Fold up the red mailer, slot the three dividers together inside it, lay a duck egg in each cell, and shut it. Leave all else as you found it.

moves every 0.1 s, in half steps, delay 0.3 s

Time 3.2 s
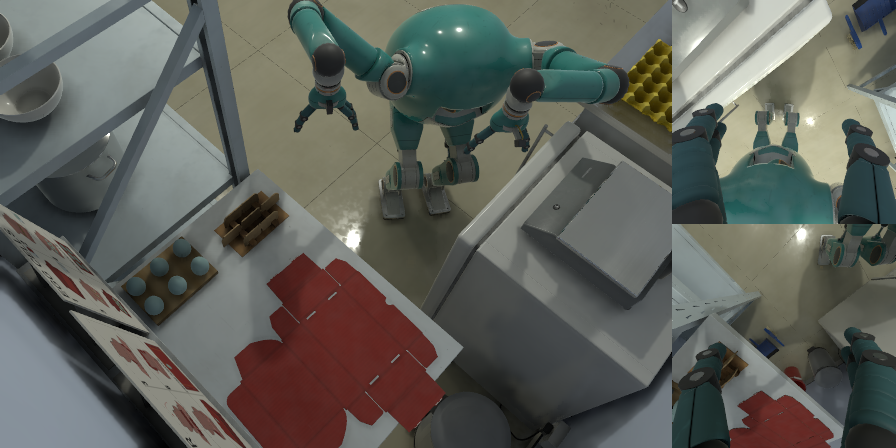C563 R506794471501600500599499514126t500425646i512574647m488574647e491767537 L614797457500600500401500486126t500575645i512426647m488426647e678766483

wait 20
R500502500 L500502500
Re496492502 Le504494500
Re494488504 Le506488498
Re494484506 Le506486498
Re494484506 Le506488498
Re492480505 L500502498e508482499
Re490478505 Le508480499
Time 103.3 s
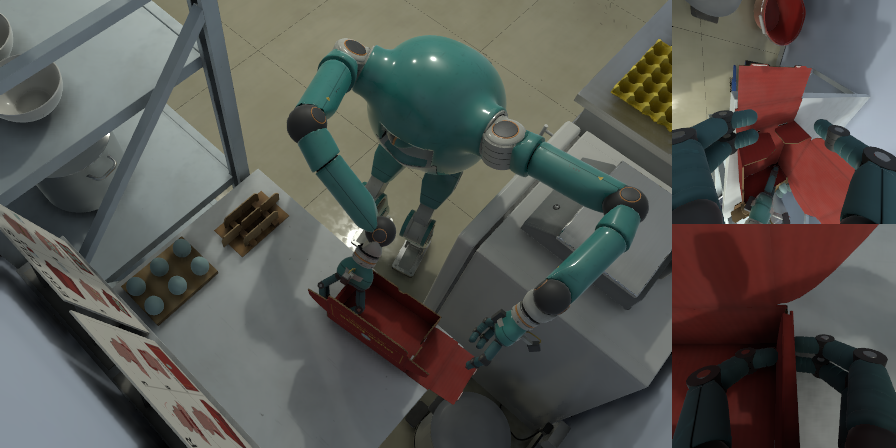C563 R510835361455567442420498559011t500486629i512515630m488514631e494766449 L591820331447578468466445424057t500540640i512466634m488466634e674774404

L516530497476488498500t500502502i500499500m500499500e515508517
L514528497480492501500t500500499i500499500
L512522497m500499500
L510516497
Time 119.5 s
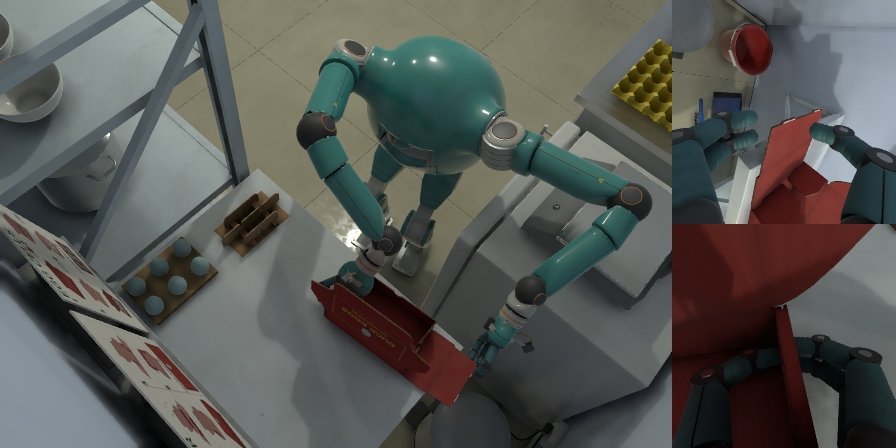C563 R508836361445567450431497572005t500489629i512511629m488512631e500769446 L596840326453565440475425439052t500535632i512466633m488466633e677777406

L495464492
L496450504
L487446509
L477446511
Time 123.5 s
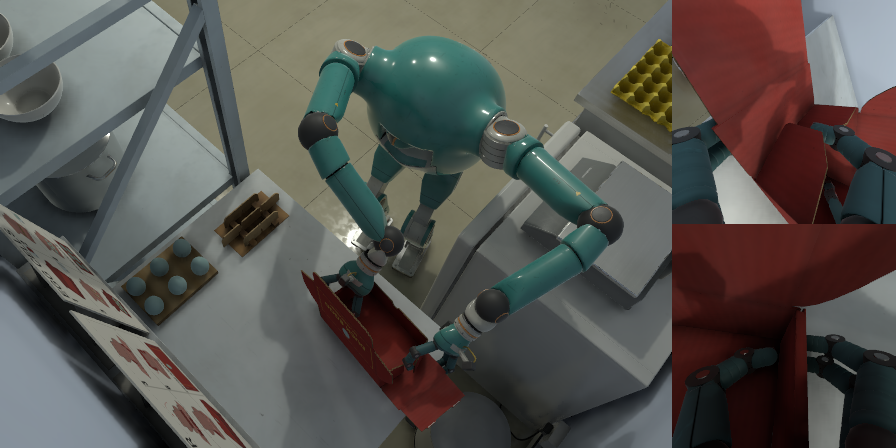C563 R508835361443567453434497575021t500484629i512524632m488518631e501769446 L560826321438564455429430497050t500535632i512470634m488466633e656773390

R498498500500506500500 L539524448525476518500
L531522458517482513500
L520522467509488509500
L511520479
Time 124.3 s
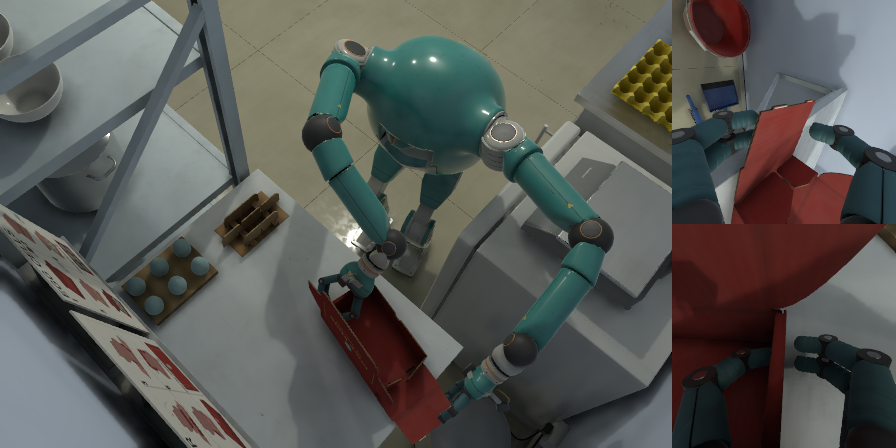C563 R507834361440567456439497579019t500482629i512518630m488518631e503770445 L574836301438564455460424449051t500535632i512467634m488466634e653781386

R502498500498504502500t500503500i500496500m500496500
R504498498496508502500t500504500i500495500m500495500 L500502500502500500500
R504498496496508502500i500495500m500495500
R502500498496508502500t500504500i500495500m500495500 L502502500
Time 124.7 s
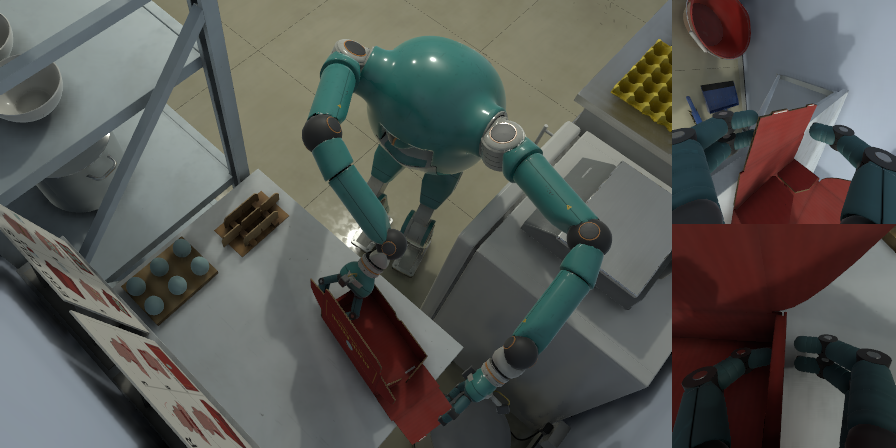C563 R507834361440567456439497579019t500482629i512518630m488518631e503770445 L575837300438564454459424449051t500535632i512467634m488466634e652781386

R502500498498508502500i500495500m500495500 L512504495498504500500
R502500496498508502500t500503500i500495500m500495500 L523510487498508500500
R502500498t500500499i500499499m500500499 L519514487500508500500
Rt500504497i500497498m500497498 L502516494
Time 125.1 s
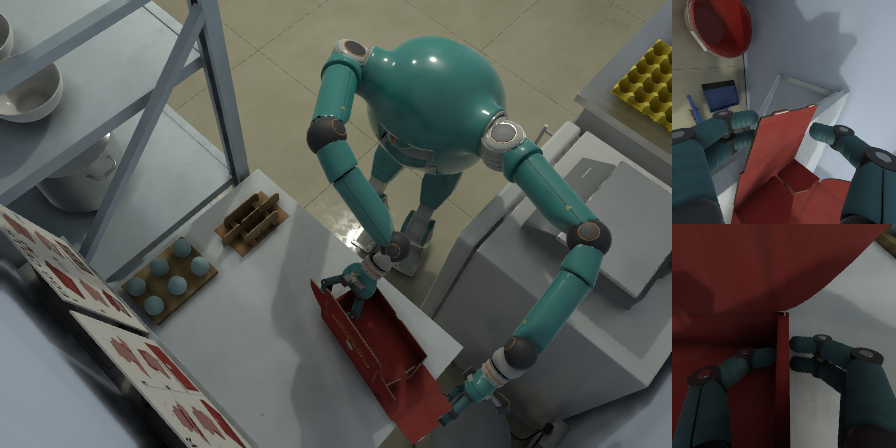C563 R508833361437565458444498583010t500486630i512512631m488512631e506771444 L575837300438564455459425448051t500535632i512467634m488466634e652781386

R500508500t500508494i500494496m500494496 L486510493
R500514500t500511493i500492495m500491495 L479504489
R500516500 L473498482
R502520500t500510495i500492496 L473496480
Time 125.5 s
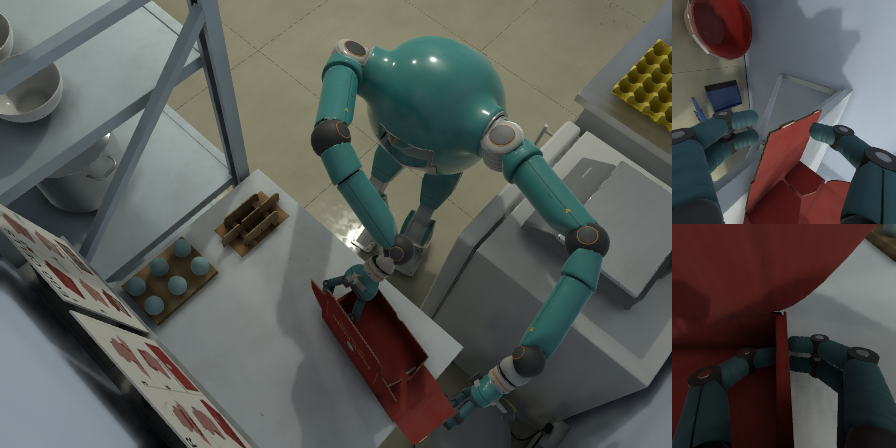C563 R508833361435564460447498585007t500486629i512511631m488510631e508772443 L578840298436564458457425451051t500535632i512467634m488466634e652785385

L481496487
R502520502502500498500
Rm500491496
hold
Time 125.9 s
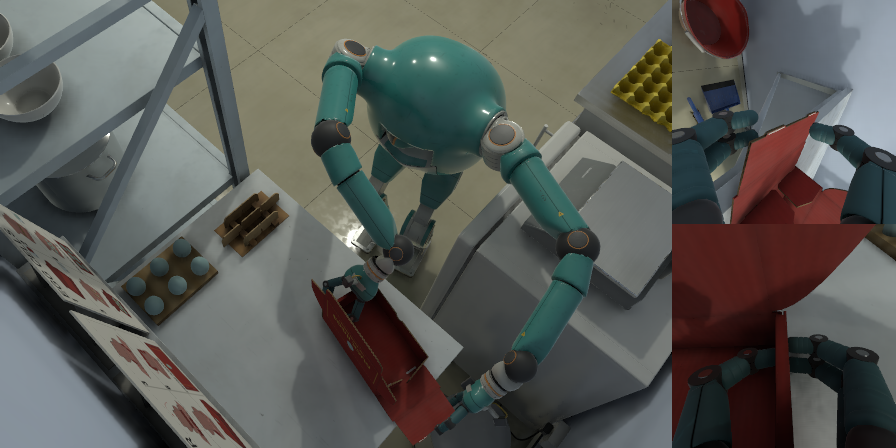C563 R508834360434563459447499585005t500488628i512510629m488509629e508773443 L572840295436564458457425451051t500535632i512467634m488466634e647786382

L500502498
hold
L500502496
hold
L500504498
hold
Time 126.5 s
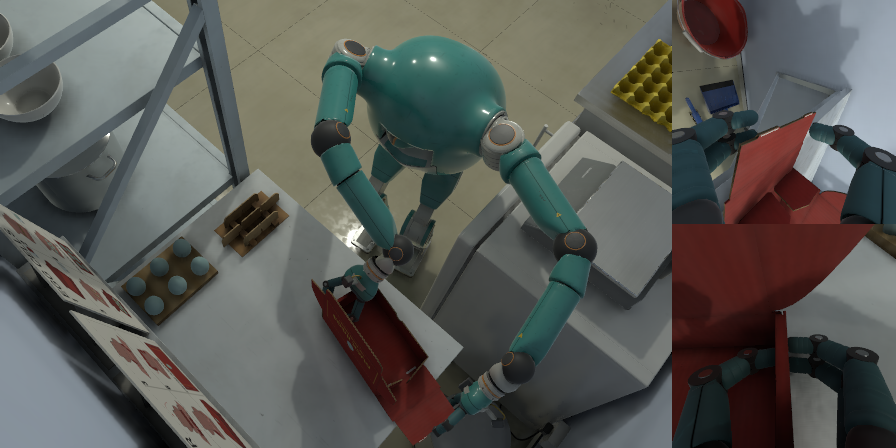C563 R508834360435564460447499585004t500488628i512510629m488509629e508773443 L572840294436564458457424451051t500535632i512467634m488466634e646786382

hold
hold
L502482496
L502462496
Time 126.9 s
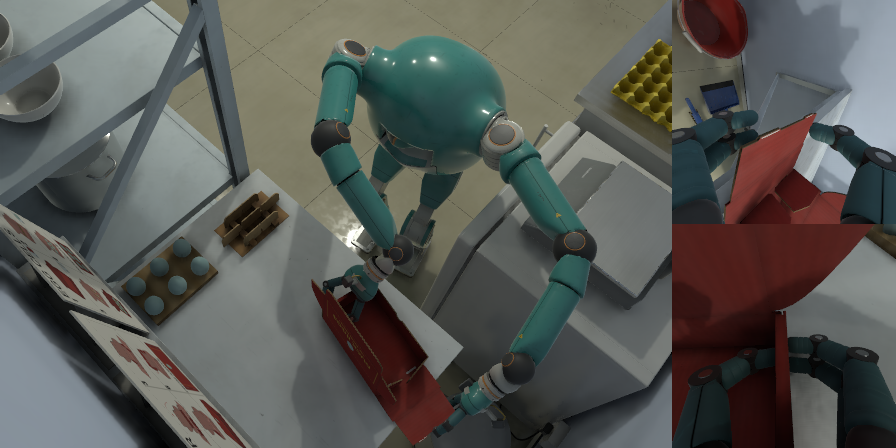C563 R508834360435564460447499585004t500488628i512510629m488509629e508773443 L572840294436564458457424451051t500535632i512467634m488466634e646787382

L498450502e504472506
L489448509e502464506
L481446515e502466506
L473448520
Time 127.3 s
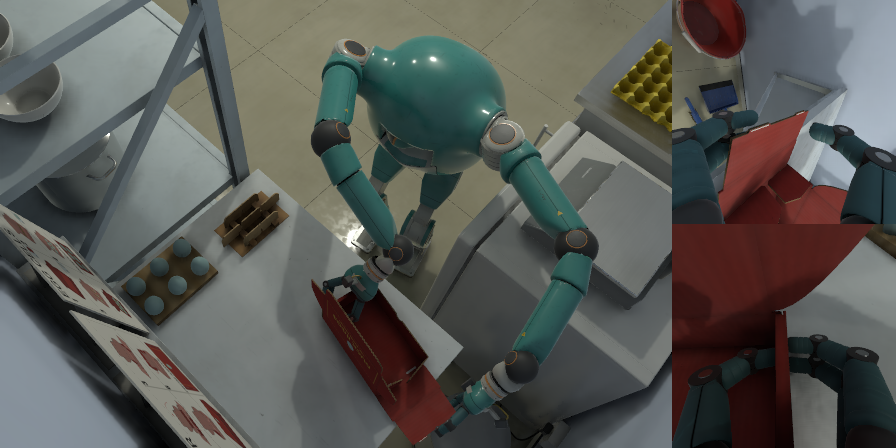C563 R508834360435564460447499585004t500488628i512510629m488509629e508773443 L572835294436564458457424451052t500535632i512467634m488466634e646785382

R502520500 L466454526
L464458526m500501499
L475476516
hold
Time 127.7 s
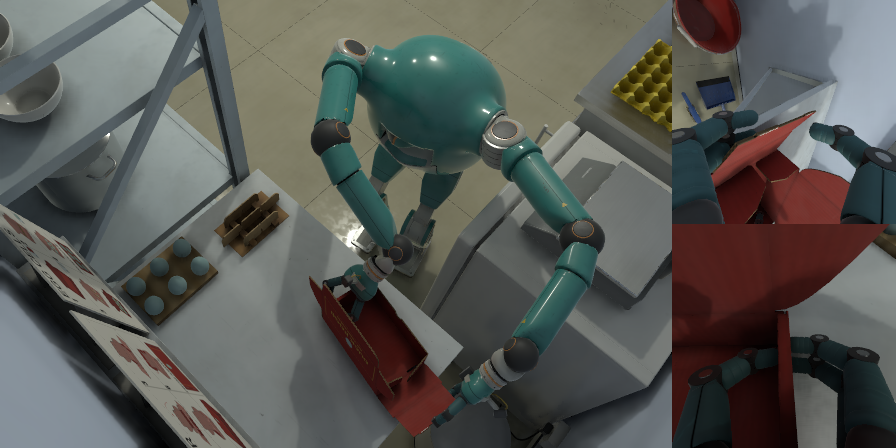C563 R508834361435564460447500585005t500488628i512511630m488509630e508773443 L568823298436564458457424451052t500535632i512467634m488465634e647778384

Lm500501500
L496504498
L498506496
L511518487
L528534476
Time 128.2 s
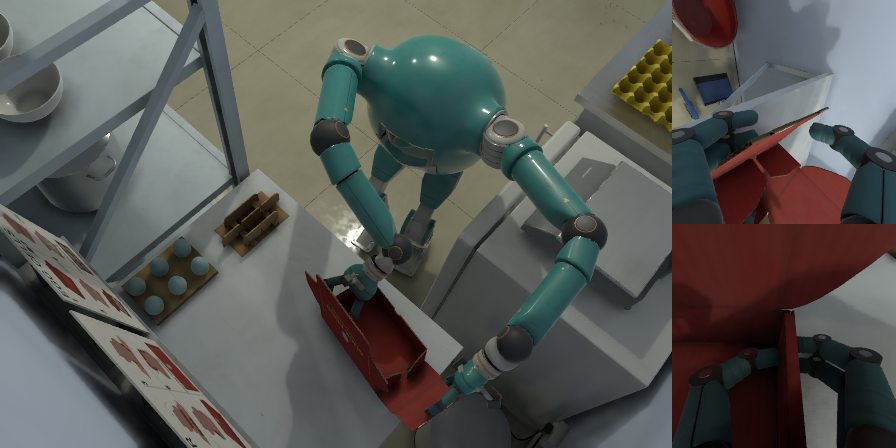C563 R508834361435564460447500585006t500489628i512513630m488510630e507772443 L564818301436564458457424451052t500535632i512467634m488466633e647775385

R504514496 L536550468
R502510498 L534558470
R502504500 L525562480
R502500500 L517560487
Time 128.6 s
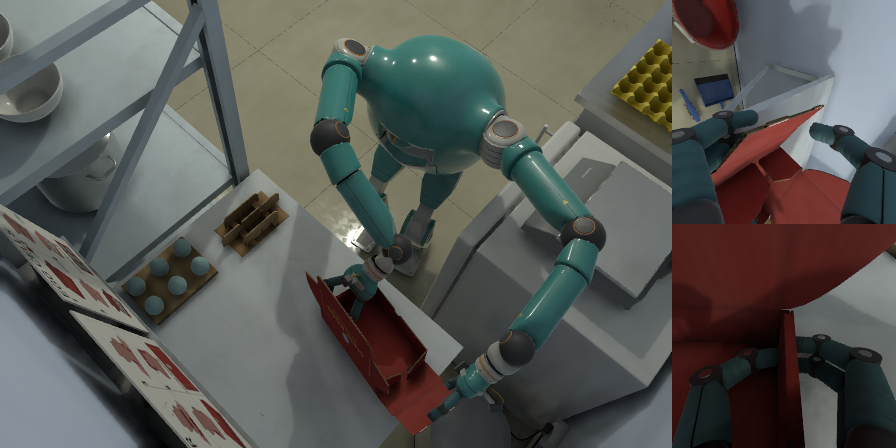C563 R508834361435564459447500585005t500489628i512512630m488510630e508773443 L567822299436564458457424451051t500535632i512467634m488466633e647777384

L510554495
R500500500 L508542503
R500500502500496500500 L511524513500496500500
R500500502500492500500 L519508521500492500500
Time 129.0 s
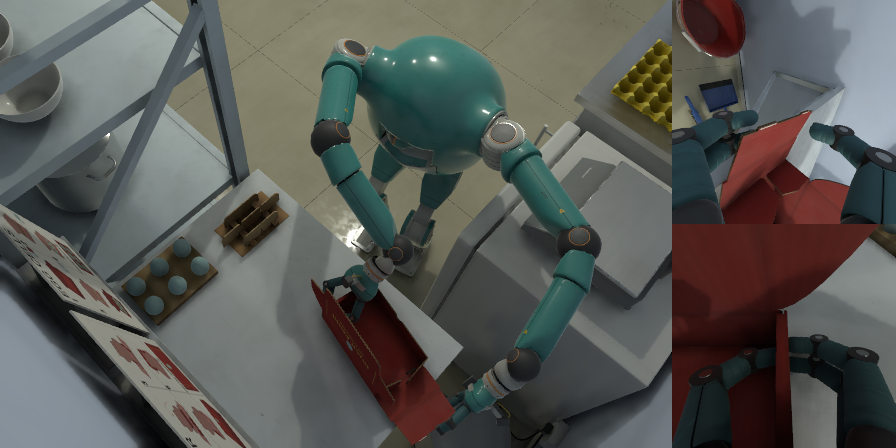C563 R508834361435565460447499585004t500488629i512510630m488509630e508772443 L573834294436564458457424451051t500535632i512467634m488466633e647784383

R500500502500488500500 L530500532500486500500
R502502502500484500500 L537500541500482498500
R502502504500480500500t500511493i500492497 L541500551500480498500
R502502504500478500500 L542500555500480500500e550464539
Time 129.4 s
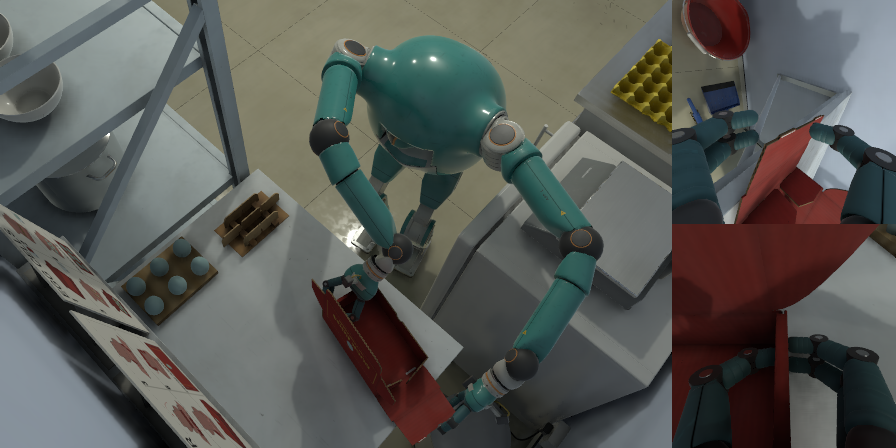C563 R508834361436565458444499583004t500488629i512510630m488509630e507772444 L575840296437564456458424449051t500535632i512467634m488466633e650784384

R502502504500480500500 L538502555502480500500e544468539
R502502504500482500500 L533502552502482500500
R502502502500482500500 L531502552502482500500
R500502502502482500500 L531502550500482500500
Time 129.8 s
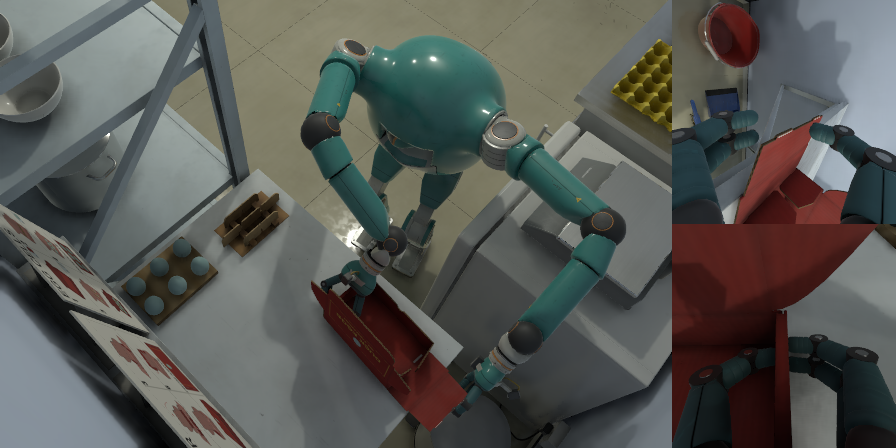C563 R509834361442564450434499575004t500488629i512510630m488509630e501768446 L584840307445564447465424444051t500535632i512467634m488466633e661777392

R500502502502484500500 L525500544500484500500
R500502502500486498500 L518500533500486500500
L511500519
hold
